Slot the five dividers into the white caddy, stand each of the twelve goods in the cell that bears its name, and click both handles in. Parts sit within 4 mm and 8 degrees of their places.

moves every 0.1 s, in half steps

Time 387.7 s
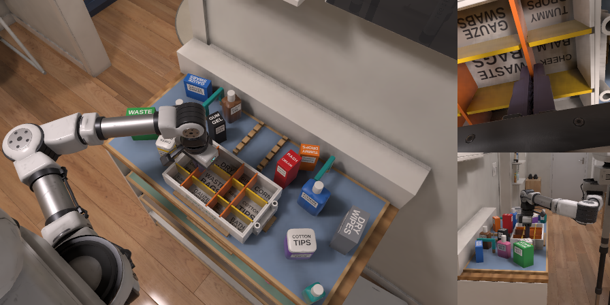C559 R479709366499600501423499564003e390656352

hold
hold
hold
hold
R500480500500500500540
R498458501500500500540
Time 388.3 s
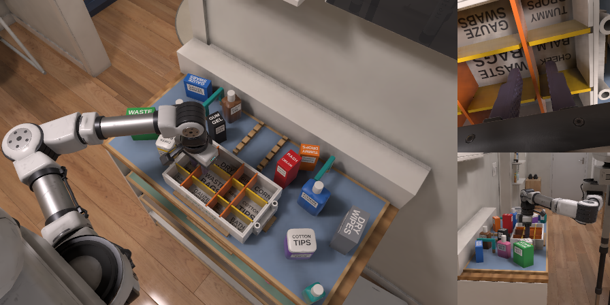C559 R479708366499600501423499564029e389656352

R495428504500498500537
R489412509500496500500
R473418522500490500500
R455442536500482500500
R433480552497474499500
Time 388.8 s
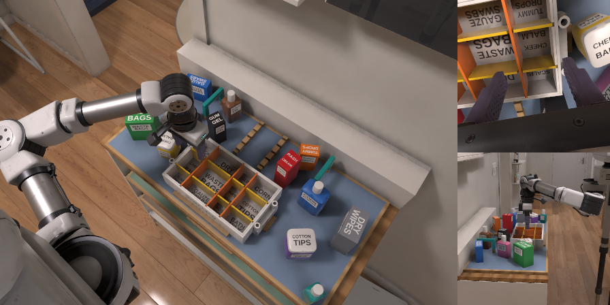C559 R472690371500600501418499557066e387647349

R420510562499470498500
R418526563500470500500
R429526554501472502500
R449520539501480502500
R467514525500486500500
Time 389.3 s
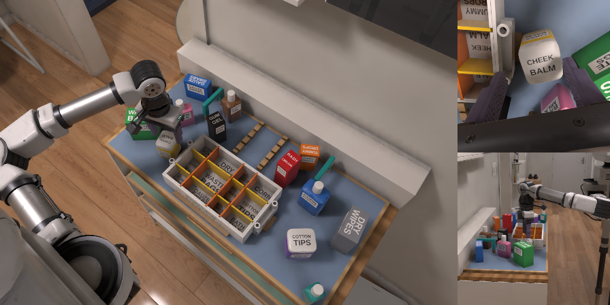C559 R455695384500600500407500537066e377650341

R484508513
hold
hold
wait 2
R500512500
R500526500
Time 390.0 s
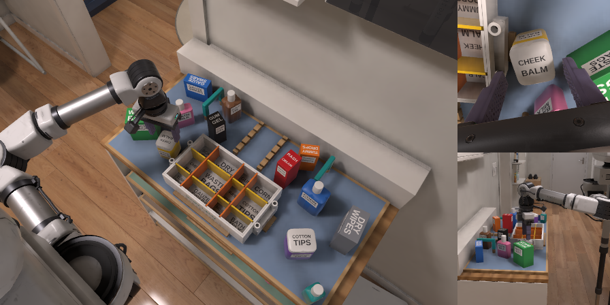C559 R454696385500600500407500536066e376651340

R500534500
R500534500
R500524500
R502514499500500500480
R502506499
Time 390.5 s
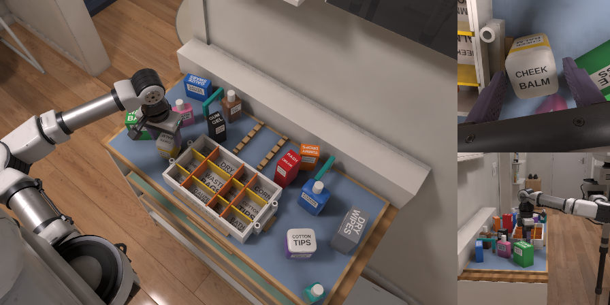C559 R454703386500600500407500536066e376655340

R500504500
hold
hold
hold
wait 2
R500478500
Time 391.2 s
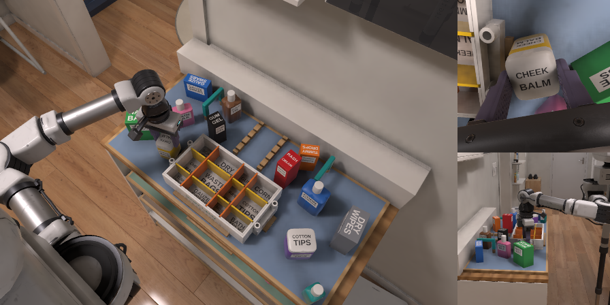C559 R454703386500600500407500536050e376655340

R500450500
R500410500501498502500e506442500
R500386500500494500500e510408492
R504386498500478500500e512402488
R508406494500460500500
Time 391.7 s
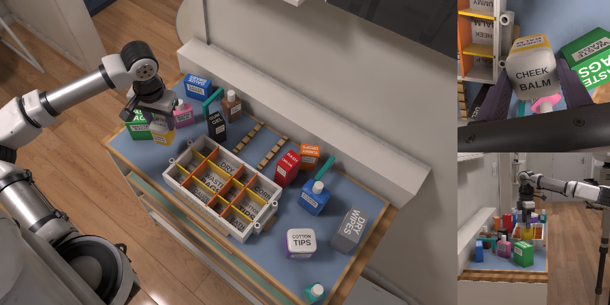C559 R455680385500600501403500526050e378639339

R514446487500438500500
R519478483500420500500
R520502481500410500500e507476497
R523510482500406500500e506482500
R521514483500406500500
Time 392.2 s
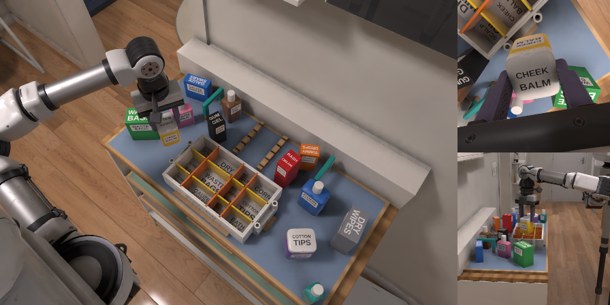C559 R460677381500600501410500456050e380630338

R521514483500406500500
R522512480499406498500e507480497
R522512480501406497500e504502505
R521512483502406499500e504510509
R521514483500406500500e508502508
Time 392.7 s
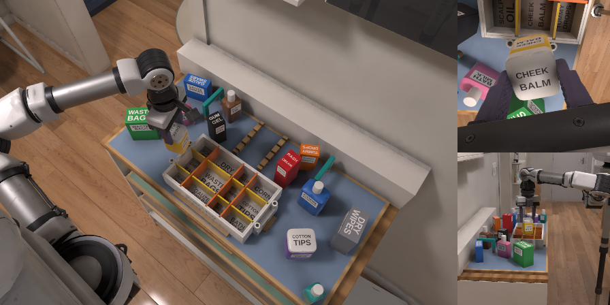C559 R465680376500600501470501405050e382627338

R523512482500406500500e509506511
R522512480499406498500e509506511
R523512482499406498500e506516515
R521514483500406500500e508500510
R521516483500412500500e511492506
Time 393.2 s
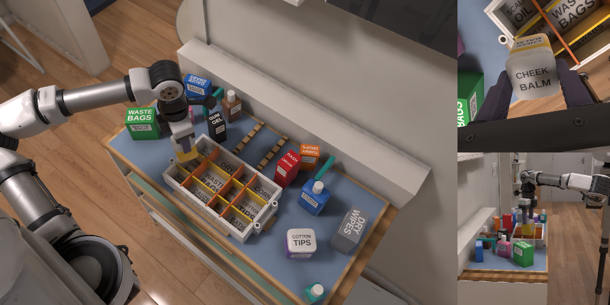C559 R470684372500600501548501412050e384629341

R517516484500422500500e506506510
R512516488500444500500e503518512
R508516492500464500500e501514508
R503510497500482500500
hold
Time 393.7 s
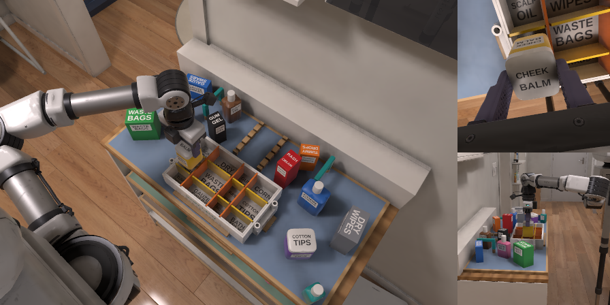C559 R473687370500600501576501435050e386630343

R500500500500498500500
hold
hold
R500504500
R499514503502500499500
R499532503
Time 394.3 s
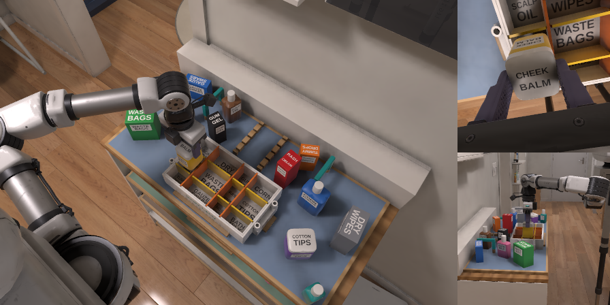C559 R473689370500600501577501436050e386631343

R500546500
R501554497
R500552500
R500540500
R500524500500500500512
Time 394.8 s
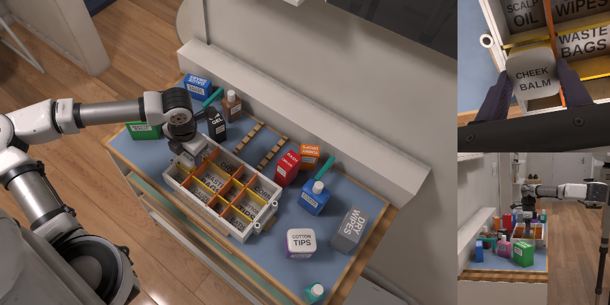C559 R473701370500600501577501436050e385636344

R499510498
hold
R500502500
hold
hold
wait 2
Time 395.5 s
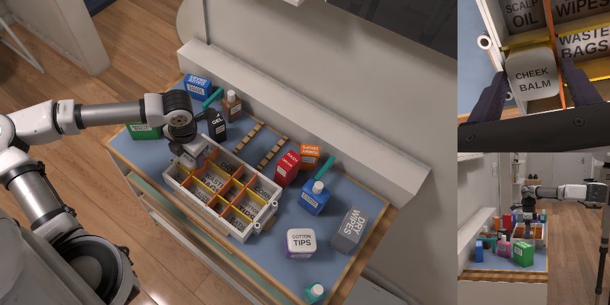C559 R473702370500600501577501436062e385636345

R500476500
R501452502
R504424509
R511414521500504500476
R530428550500508500500
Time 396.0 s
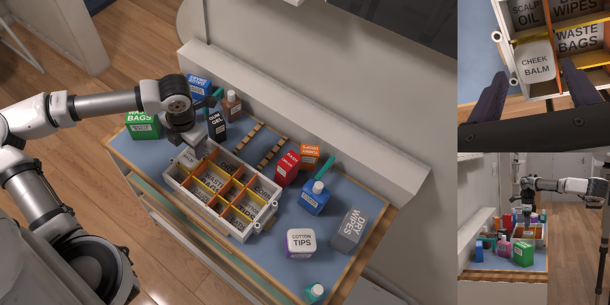C559 R473691371500600502577501436062e387631344

R547454580498512501500
R561480604498516501500
R568492615500518500500
R571500618502520499500
R571502618503518501500
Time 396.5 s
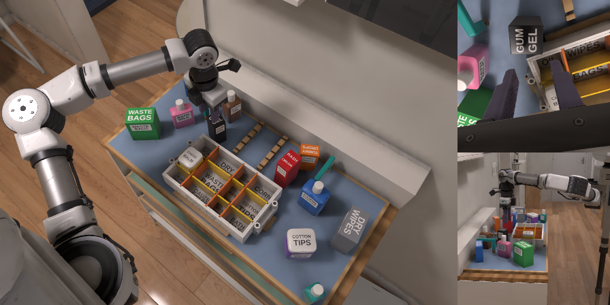C559 R488682396501600500567500426038e406631356

R565506609503518501500
R558508597503516501500
R541508572502512499500
R529506549
R513506525502504499500
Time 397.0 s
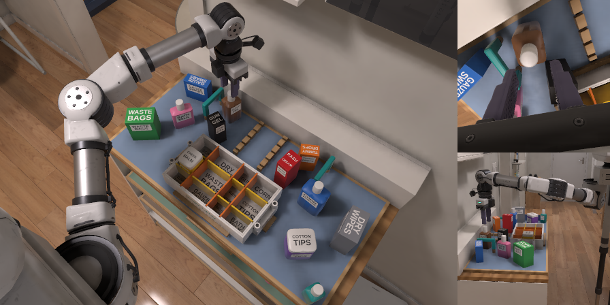C559 R501683416501600500558500419038e427635364

hold
hold
hold
R500514500
R501530502
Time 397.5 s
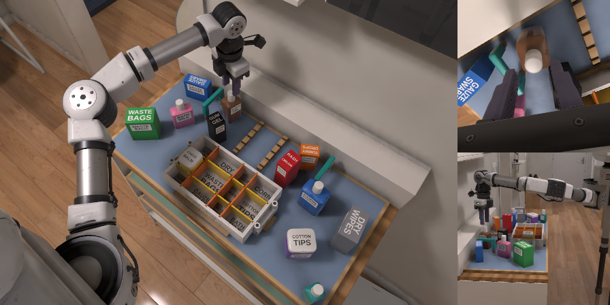C559 R502684418501600501557500418038e428636365

R500540500
R500540500
R500530500
R498518501500500500479
hold
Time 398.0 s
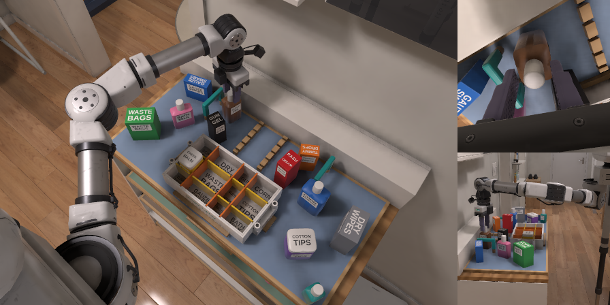C559 R502692418501600501557500418038e427640365

R500504500
hold
R500502500
hold
hold
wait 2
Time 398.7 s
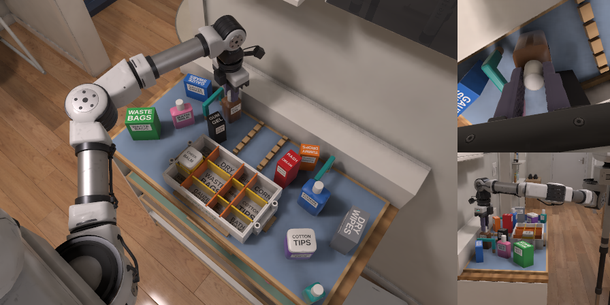C559 R502693418501600501557500418022e427640365

R500480500
R500454500
R500418500
R498392496500502500500
R496378491500510500500
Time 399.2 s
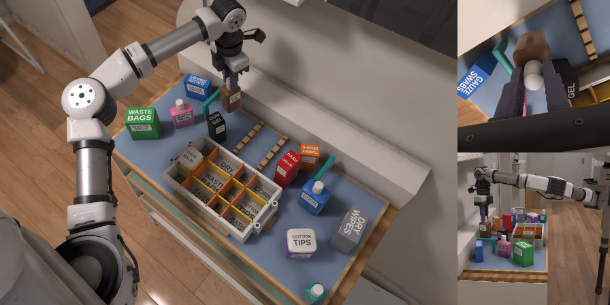C559 R501676417501600500556500417022e429633364

R493378483500518500500
R487396473501528502500
R479420461501540502500
R470454443500558500500
R461480428500574500500
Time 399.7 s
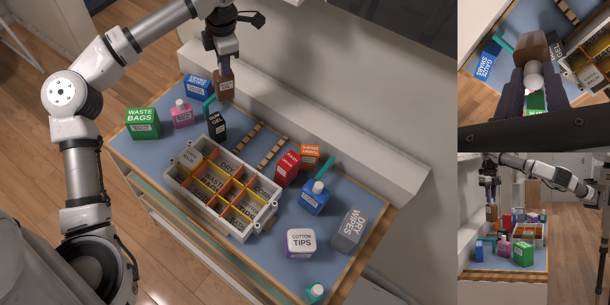C559 R496656407500600501524501403022e425623359

R454498417500584500500
R455504413498586501500
R455508413498586501500
R458512416498582501500
R464530430498570501500e441518479
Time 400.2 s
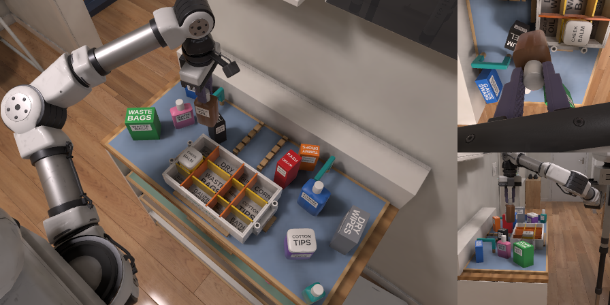C559 R486657388500600502459502409022e406627355

R474554448498552501500e451518482
R484578468498532501500
R492586482497518499500
R497572493
R498548496
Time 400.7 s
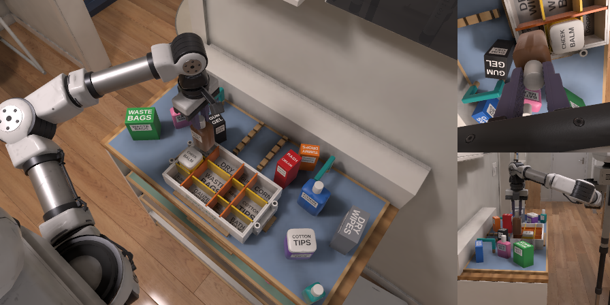C559 R482675381500600501436501423022e397635353

R499522498
hold
hold
hold
R501504502
R499512503501500502500
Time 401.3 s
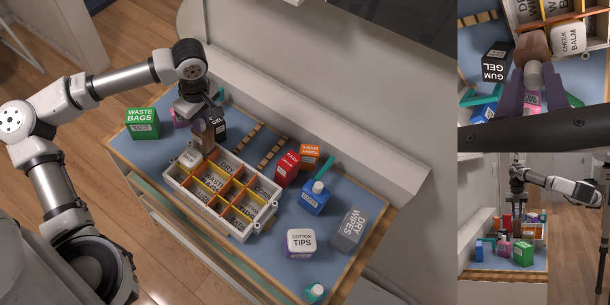C559 R482678381500600500436501423022e397636353

R501530502
R500544500
R501554497
R500552500
R500540500
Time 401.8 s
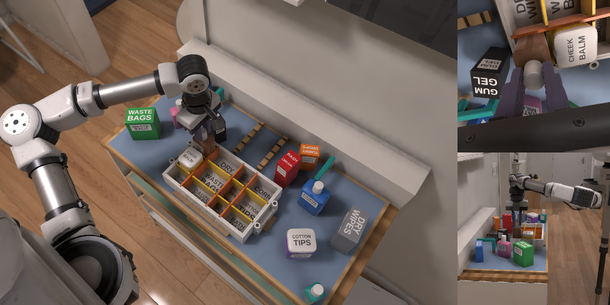C559 R482689381500600501436500423022e396641354

R500526500500500500512
hold
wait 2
R500500500
hold
hold
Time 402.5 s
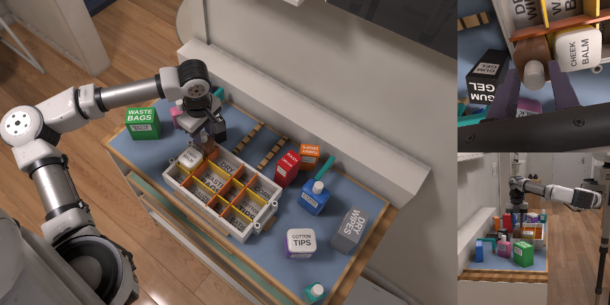C559 R482692381500600501436500423034e396643354

R500480500500500500520
R501458502500502500500
R503428507500504500500
R507416517500510500500
R519426540500524500500
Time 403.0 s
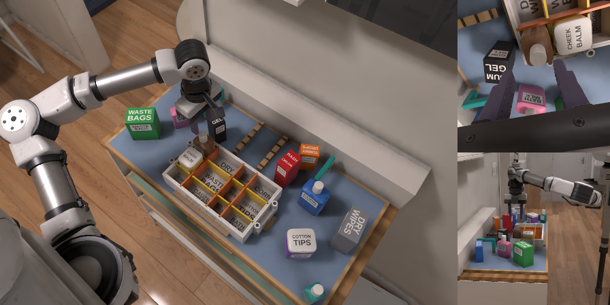C559 R483677383500600501433501426052e398637354

R530454561500536500500
R535494572500542500500
R532526567500540500500
R521556545500528500500
R512574523500514500500
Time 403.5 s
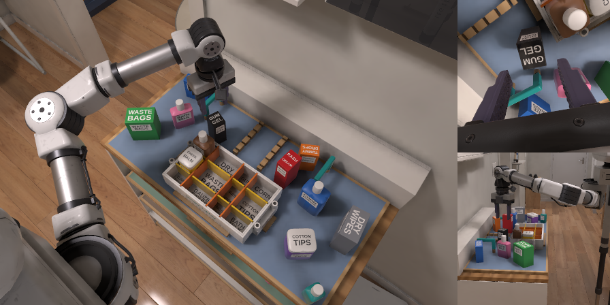C559 R490680397500600500414500449054e409639360

R503568507
R501548502502502499500
R500522500
hold
hold
hold
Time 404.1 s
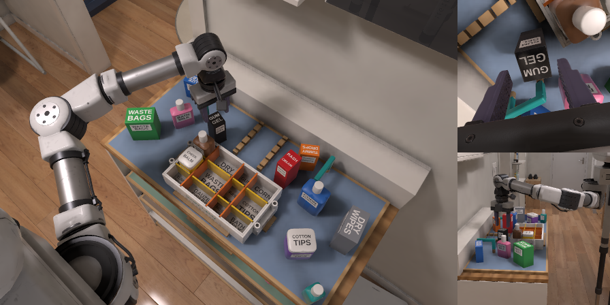C559 R490689398500600501413501450054e408644361

R500516500
R498530501
R497540499
R500538500
R502528499
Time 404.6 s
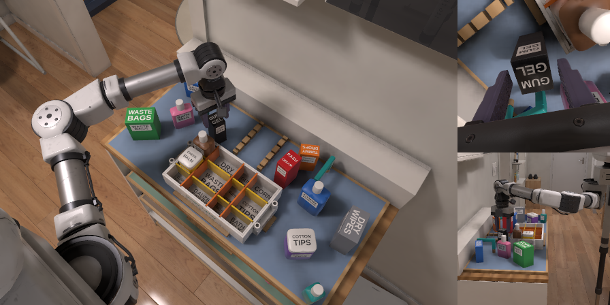C559 R490696398500600501413501450054e407647361

R500518500500500500480
hold
R500504500
hold
hold
R500502500
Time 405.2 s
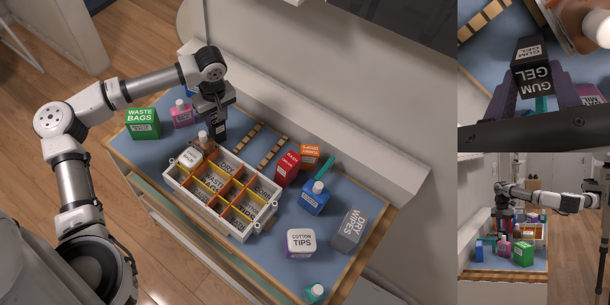C559 R490698398500600501413500450038e407649361

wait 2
R500480500
R500454500
R500416500
R502392495500504500500
R507378486500514500500e517422489
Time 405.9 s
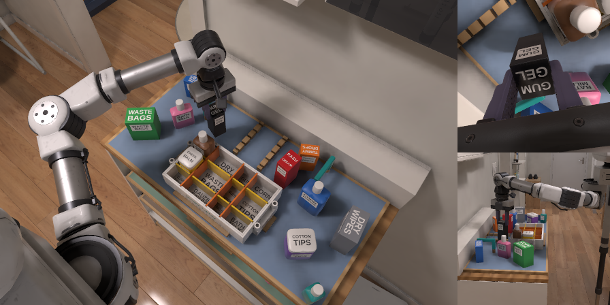C559 R490687398500600501413501450038e408641360

R514384472500524500500e517418484
R524416453500542500500e517440489
R533456434500558500500
R543498417498574501500
R547522406498582501500
